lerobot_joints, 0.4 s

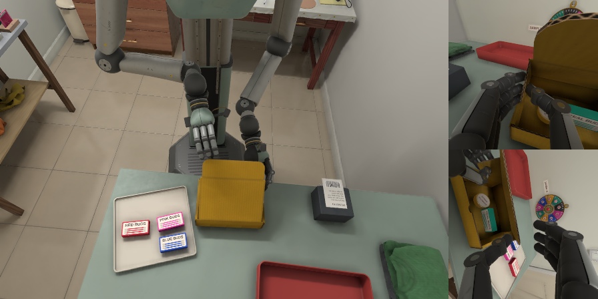R joints 5 24 -77 116 67 -36 14, 451 -23 231, 89 16 -43, 45 -15 88, 36, tips 0 -28 145, 23 26 146, 0 26 146, -23 26 147. L joints -13 9 -34 86 40 2 104, 526 160 117, 97 10 -23, 11 -99 1, 0, tips 0 12 145, 23 -4 146, 0 -6 146, -23 -7 147. Torso joints 922. Base. Camera 883 -53 942, -53 9 -84, 9 99 6
{"right_j1.pos": 4.8, "right_j2.pos": 24.1, "right_j3.pos": -76.7, "right_j4.pos": 116.3, "right_j5.pos": 67.4, "right_j6.pos": -36.1, "right_j7.pos": 13.6, "right_grip.pos": 29, "right_thumb_x.pos": 0.0, "right_thumb_y.pos": -28.0, "right_thumb_z.pos": 144.7, "right_index_x.pos": 23.0, "right_index_y.pos": 26.1, "right_index_z.pos": 146.4, "right_middle_x.pos": 0.0, "right_middle_y.pos": 26.2, "right_middle_z.pos": 146.3, "right_ring_x.pos": -23.0, "right_ring_y.pos": 26.0, "right_ring_z.pos": 146.6, "left_j1.pos": -13.1, "left_j2.pos": 9.2, "left_j3.pos": -34.2, "left_j4.pos": 86.3, "left_j5.pos": 40.0, "left_j6.pos": 1.8, "left_j7.pos": 103.6, "left_grip.pos": 0, "left_thumb_x.pos": 0.0, "left_thumb_y.pos": 11.5, "left_thumb_z.pos": 144.8, "left_index_x.pos": 23.0, "left_index_y.pos": -3.6, "left_index_z.pos": 145.7, "left_middle_x.pos": 0.0, "left_middle_y.pos": -6.1, "left_middle_z.pos": 145.7, "left_ring_x.pos": -23.0, "left_ring_y.pos": -6.6, "left_ring_z.pos": 147.4, "t1.pos": 921.9, "forward.pos": 0.0, "left.pos": 0.0, "turn_left.pos": 0.0}

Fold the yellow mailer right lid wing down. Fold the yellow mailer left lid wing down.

{"right_j1.pos": 3.5, "right_j2.pos": 16.8, "right_j3.pos": -74.5, "right_j4.pos": 113.2, "right_j5.pos": 70.3, "right_j6.pos": -36.2, "right_j7.pos": -4.1, "right_grip.pos": 29, "right_thumb_x.pos": 0.0, "right_thumb_y.pos": -28.7, "right_thumb_z.pos": 144.5, "right_index_x.pos": 23.0, "right_index_y.pos": 26.2, "right_index_z.pos": 146.4, "right_middle_x.pos": 0.0, "right_middle_y.pos": 26.2, "right_middle_z.pos": 146.1, "right_ring_x.pos": -23.0, "right_ring_y.pos": 25.9, "right_ring_z.pos": 146.7, "left_j1.pos": -13.1, "left_j2.pos": 9.1, "left_j3.pos": -34.2, "left_j4.pos": 86.0, "left_j5.pos": 40.0, "left_j6.pos": 2.1, "left_j7.pos": 103.8, "left_grip.pos": 0, "left_thumb_x.pos": 0.0, "left_thumb_y.pos": 4.2, "left_thumb_z.pos": 141.5, "left_index_x.pos": 23.0, "left_index_y.pos": 0.0, "left_index_z.pos": 144.4, "left_middle_x.pos": 0.0, "left_middle_y.pos": -4.7, "left_middle_z.pos": 145.8, "left_ring_x.pos": -23.0, "left_ring_y.pos": -0.3, "left_ring_z.pos": 144.7, "t1.pos": 922.5, "forward.pos": 0.0, "left.pos": 0.0, "turn_left.pos": 0.0}
